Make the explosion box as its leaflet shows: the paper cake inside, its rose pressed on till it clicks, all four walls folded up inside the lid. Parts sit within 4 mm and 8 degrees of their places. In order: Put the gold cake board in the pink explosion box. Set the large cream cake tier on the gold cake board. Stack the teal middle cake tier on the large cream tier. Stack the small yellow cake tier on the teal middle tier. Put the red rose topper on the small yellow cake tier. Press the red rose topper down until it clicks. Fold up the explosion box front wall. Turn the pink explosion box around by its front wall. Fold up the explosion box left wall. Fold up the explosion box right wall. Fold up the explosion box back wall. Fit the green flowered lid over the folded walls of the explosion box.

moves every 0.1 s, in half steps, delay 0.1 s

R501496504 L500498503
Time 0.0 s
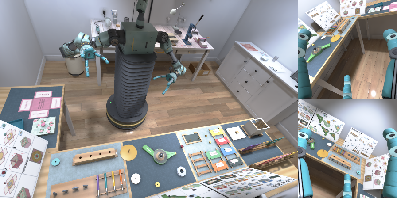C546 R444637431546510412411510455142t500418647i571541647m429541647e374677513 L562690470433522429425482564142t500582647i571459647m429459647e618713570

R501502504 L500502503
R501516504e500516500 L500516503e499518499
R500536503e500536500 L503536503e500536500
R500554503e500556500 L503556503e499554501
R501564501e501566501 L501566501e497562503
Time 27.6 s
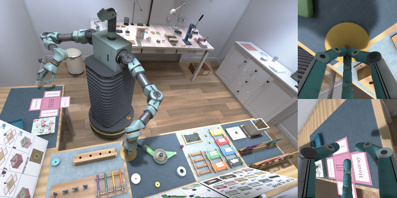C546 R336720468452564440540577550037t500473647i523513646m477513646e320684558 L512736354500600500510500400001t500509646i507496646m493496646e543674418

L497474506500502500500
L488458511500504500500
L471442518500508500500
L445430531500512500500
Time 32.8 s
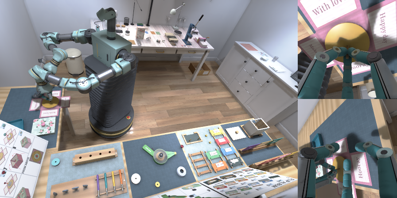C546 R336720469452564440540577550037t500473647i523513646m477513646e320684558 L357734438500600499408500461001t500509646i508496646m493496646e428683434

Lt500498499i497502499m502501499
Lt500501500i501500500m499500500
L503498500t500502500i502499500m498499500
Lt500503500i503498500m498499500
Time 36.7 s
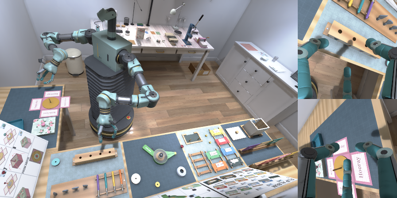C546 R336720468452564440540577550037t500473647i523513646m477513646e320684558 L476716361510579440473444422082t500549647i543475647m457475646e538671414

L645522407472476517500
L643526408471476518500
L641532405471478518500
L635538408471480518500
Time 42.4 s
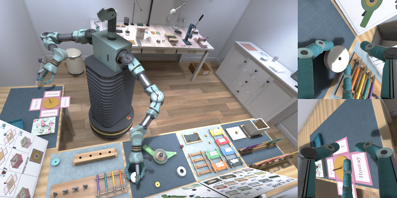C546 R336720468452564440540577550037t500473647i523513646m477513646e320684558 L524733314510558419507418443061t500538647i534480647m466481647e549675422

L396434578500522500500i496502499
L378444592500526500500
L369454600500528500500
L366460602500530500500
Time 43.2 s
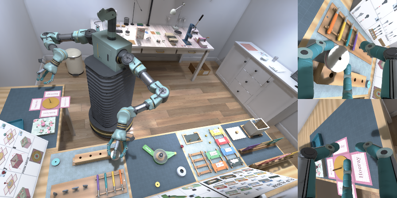C546 R336720468452564440540577550037t500473647i523513646m477513646e320684558 L486719342487558419491418443060t500538647i534481647m467481647e553671425

L360474605500532500500e462512470
L362476604500532500500m505500499e452518465
L362478604500532500500i495501499
L362480604500532500500
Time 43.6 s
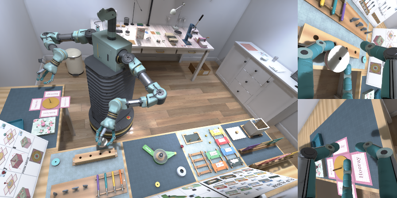C546 R336720468452564440540577550037t500473647i523513646m477513646e320684558 L464716358473558423481418445060t500538647i533481647m467481647e547673420

L362478604499532501500
L362480604499532501500m505501499
L362480604500532500500i494501499
L360482605500532500500
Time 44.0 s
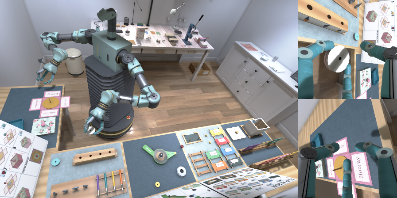C546 R336720468452564440540577550037t500473647i523513646m477513646e320684558 L443713374460557428473418450060t500538647i533481647m467481647e534678413

L362482604500532500500
L360482605500532500500
L362484604500532500500
L360484605500532500500
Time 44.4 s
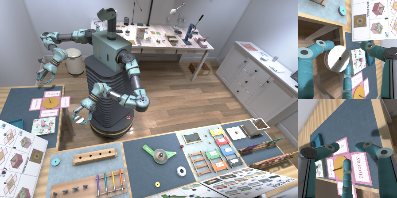C546 R336720468452564440540577550037t500473647i523513646m477513646e320684558 L423711388450557435465418454060t500538647i533481647m467481647e520681408

L362484604500532500500
L362484604500532500500
L362486604500532500500
L362488604499532501500
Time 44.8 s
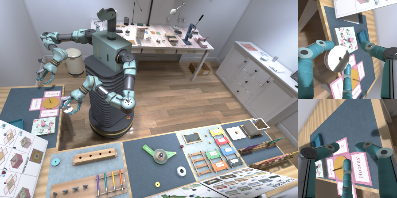C546 R336720468452564440540577550037t500473647i523513646m477513646e320684558 L401709404440558444458418461060t500538647i533481647m467481647e498684405

L362490604500532500500i493501499m506501499
L362492604501532501500
L363494602501530501500
L375500594499528501500
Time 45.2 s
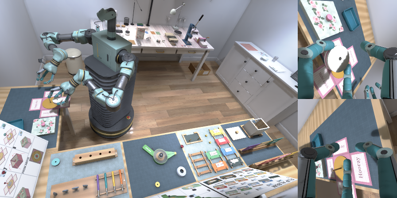C546 R336720468452564440540577550037t500473647i523513646m477513646e320684558 L379708420432558455452418469060t500538647i533481647m467481647e476684407

L390504584499526501500
L416506565499522501500
L441506545501516501500
L468504527
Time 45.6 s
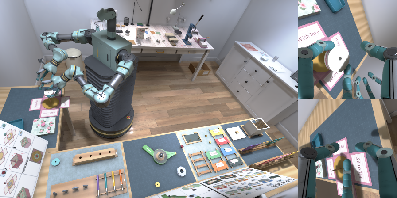C546 R336720469452564440540577550037t500473647i523513646m477513646e320684558 L360709434426557465448418476060t500538647i533481647m467481647e459685412

Lm506502499
hold
Li493500498
Lm507501499
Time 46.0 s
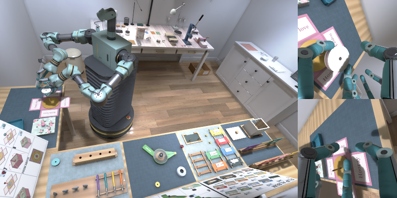C546 R336720469452564440540577550037t500473647i523513646m477513646e320684558 L356709438424557469447418478060t500538647i533481647m467481647e455686414

hold
hold
Li494501499
L504498499
L507498499
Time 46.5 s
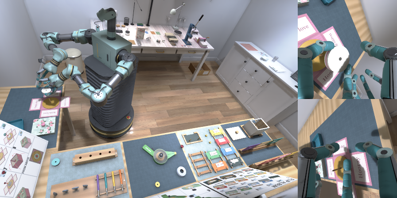C546 R336720469452564440540577550037t500473647i523513646m477513646e320684558 L356710438424557469447418478060t500538647i533481646m467482647e456686414

hold
Lm508500499
hold
Li494501500
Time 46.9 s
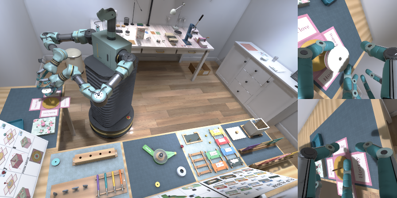C546 R336720469452564440540577550037t500473647i523513646m477513646e320684558 L356710437424557469447418478060t500538647i533481646m467481647e456686414

hold
hold
Li493502499
L503498500i492502499m507502499
L501508499
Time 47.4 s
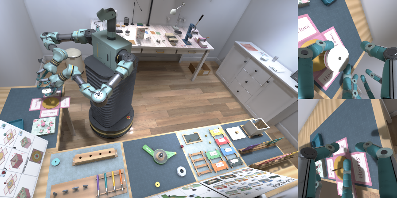C546 R336720469452564440540577550037t500473647i523513646m477513646e320684558 L356710437424557469447418478060t500538647i534481647m468481647e456686414

L501522499i492502498
L499544499
L497562497
L497570497m507501498
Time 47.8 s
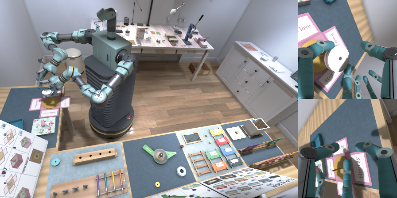C546 R336720469452564440540577550037t500473647i523513646m477513646e320684558 L356714437424557469447418478059t500538647i533482647m467481647e456688414

L499568499i493501498
L501556499
L503544500
L503536500i493500499
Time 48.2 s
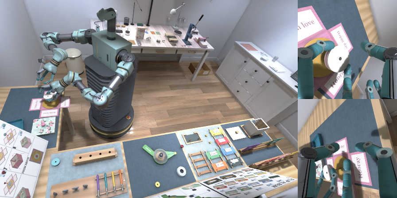C546 R336720469452564440540577550037t500473647i523513646m477513646e320684558 L355725437424557469447418478059t500538647i533482646m467481646e458696416

L503538500m508501499
L501542499
L501548499
L501544501
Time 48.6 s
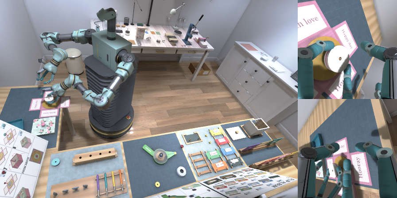C546 R336720469452564440540577550037t500473647i523513646m477513646e320684558 L355732436424557469447418478060t500538647i533481647m467481647e459700418

L501538501t500504500i496499499m504499499
L501526501t500508500i501496499m499496499
Li502495499m498496499
Li503496499m497497499
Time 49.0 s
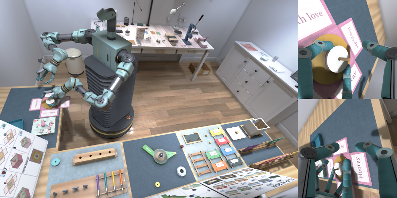C546 R336720469452564440540577550037t500473647i523513646m477513646e320684558 L355737437424557469447418477066t500543647i534478646m466479646e460703419

L503500500i503498500m497498500
Li504500501m496499501
Lm496500501
hold
L501496499
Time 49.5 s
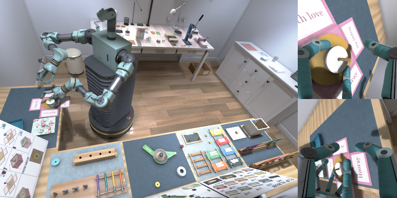C546 R336720469452564440540577550037t500473647i523513646m477513646e320684558 L355738437424557469447418478075t500545647i539477646m461477647e460703419

Li501500500
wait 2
L503488503
L506476503
L510456502500498500500
L516438497500496500500t500496500i497502500m504502500
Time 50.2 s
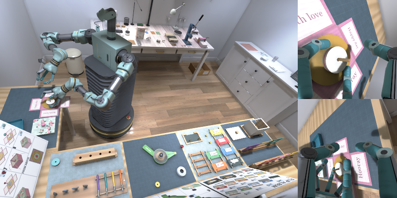C546 R336720469452564440540577550037t500473647i523513646m477513646e320684558 L355736437424557469447418477075t500546647i539477647m460477647e460702418

L526422481500490500500t500497500
L537414461500484500500t500493499i492505499m508505499
L554416432499478501500t500499500i499501500m501501500
L568424406500470500500i500501500
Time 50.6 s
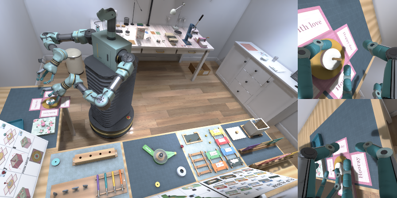C546 R336720469452564440540577550037t500473647i523513646m477513646e320684558 L358726434426557466448418475066t500542646i536479646m465479646e460697416

L579438382500464500500t500501500i502499500
L586452368500460500500
L590466361500460500500
L592476357497458500500
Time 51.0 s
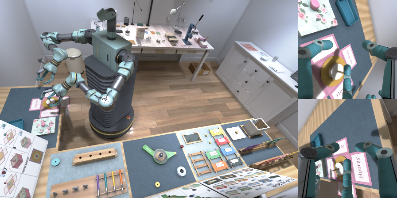C546 R336720469452564440540577550037t500473647i523513646m477513646e320684558 L369716417433557453453418467066t500541646i536479646m464479647e469690410

L594486356499458499500
L594494356499458499500
L592502354500458500500
L592512354499456501500
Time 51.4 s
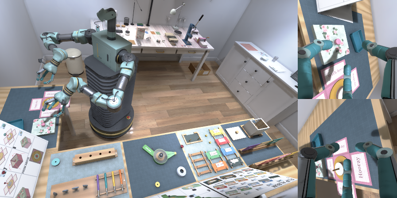C546 R336720468452564440540577550037t500473647i523513646m477513646e320684558 L383714394445557439461418458067t500541646i536479646m464479647e481687406

L591522356499456501500
L588530356499456501500
L584540357500458500500
L578550359500458500500
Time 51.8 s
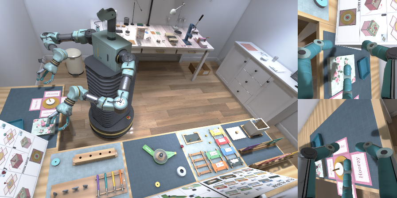C546 R336720468452564440540577550037t500473647i523513646m477513646e320684558 L397717371460557428472418450067t500541646i536479646m464479647e490687406

L569556373500462500500
L556556390499466499500
L541548417499474499500
L526538442499480499500
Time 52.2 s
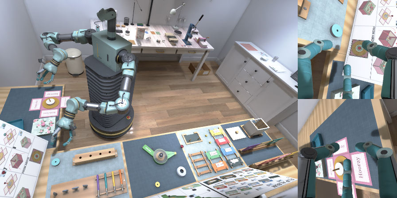C546 R336720468452564440540577550037t500473647i523513646m477513646e320684558 L408725350476557422484418445067t500541646i536479646m464479647e492689406

L514524468
L508510485
hold
hold
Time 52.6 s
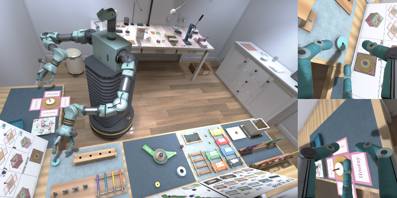C546 R336720468452564440540577550037t500473647i523513646m477513646e320684558 L411731342483557419488418444067t500541646i536479646m464479647e490691407

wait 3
L500496503
L498496504
hold
hold
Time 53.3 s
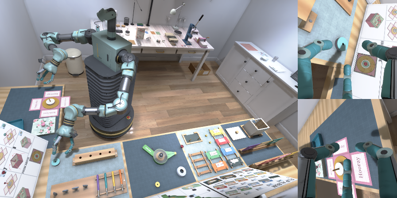C546 R336720468452564440540577550037t500473647i523513646m477513646e320684558 L411731342483557419488418444067t500541646i536479646m464479647e489691407

hold
L500502494
L498506486
L494516470500500503500
L491524457
